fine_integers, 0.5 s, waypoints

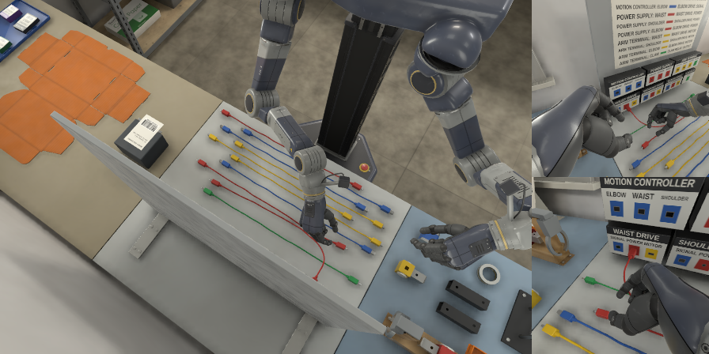R 465 197 78, -6 61 -79, 100 7 -1, 12, tips 15 28 124, 15 67 126, 7 43 74, -10 40 66, -21 39 60. L 417 364 277, -2 -62 -79, -96 24 -17, 12, tips 15 -28 124, 16 -65 125, 6 -44 74, -10 -40 66, -22 -39 60. Base. Camera 739 180 1056, -31 -23 -92, -54 84 -3
46503,19700,7819,-17698,-18938,-5853,1236,1483,2754,12410,1502,6657,12587,666,4324,7413,-997,3996,6599,-2150,3863,5975,41724,36448,27696,15600,-21297,7234,1171,1498,-2762,12448,1557,-6507,12509,620,-4359,7446,-1004,-3978,6618,-2157,-3904,5999,0,0,0

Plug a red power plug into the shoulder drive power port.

46148,22382,1480,-17636,-19186,-5884,1252,1437,2702,12443,1487,6629,12583,659,4340,7361,-1006,4027,6546,-2126,3860,5978,41717,36446,27703,15598,-21294,7233,1164,1478,-2829,12447,1533,-6553,12514,615,-4352,7509,-1010,-3987,6641,-2132,-3905,6014,1,-1,0
